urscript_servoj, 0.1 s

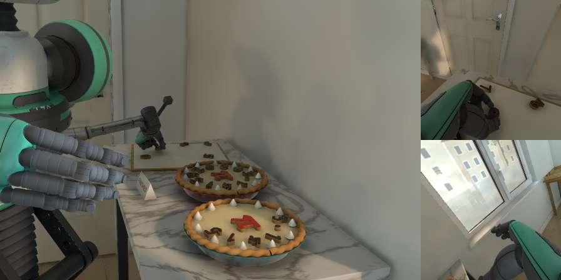R joints -10 43 41 134 -96 61 -124, 420 -284 327, 35 85 -39, 93 -35 7, 96, tips 15 -12 123, 21 106 124, 4 106 125, -13 107 122, -28 104 102. L joints -38 6 61 121 -13 -84 129, 12 684 34, 20 62 -76, 94 -33 -1, 9, tips 16 -30 124, 15 -66 125, 6 -44 68, -10 -40 61, -21 -40 55. Torso joints 308. Base. Camera 704 -654 473, -34 90 -27, 93 36 3
servoj([-0.1759, 0.7433, 0.7227, 2.3364, -1.6697, 1.0679, -2.1623]) # right
rq_move(0) # right
set_thumb([0.015, -0.012, 0.123]) # right
set_index([0.021, 0.106, 0.124]) # right
set_middle([0.004, 0.106, 0.125]) # right
set_ring([-0.013, 0.107, 0.122]) # right
set_little([-0.028, 0.104, 0.102]) # right
servoj([-0.6642, 0.0985, 1.0580, 2.1062, -0.2199, -1.4680, 2.2444]) # left
rq_move(230) # left
set_thumb([0.016, -0.030, 0.124]) # left
set_index([0.015, -0.066, 0.125]) # left
set_middle([0.006, -0.044, 0.068]) # left
set_ring([-0.010, -0.040, 0.061]) # left
set_little([-0.021, -0.040, 0.055]) # left
set_torso([0.308])
set_base([0.000, 0.000, 0.0000])

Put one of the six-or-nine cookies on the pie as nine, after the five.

servoj([-0.1756, 0.7430, 0.7265, 2.3361, -1.6664, 1.0701, -2.1632]) # right
servoj([-0.7691, 0.0338, 1.1028, 2.2859, -0.1177, -1.3947, 2.1545]) # left
rq_move(255) # left
set_thumb([0.016, -0.035, 0.123]) # left
set_index([0.016, -0.062, 0.124]) # left
set_middle([0.006, -0.044, 0.069]) # left
set_little([-0.020, -0.040, 0.056]) # left
set_base([0.000, 0.000, 0.0001])
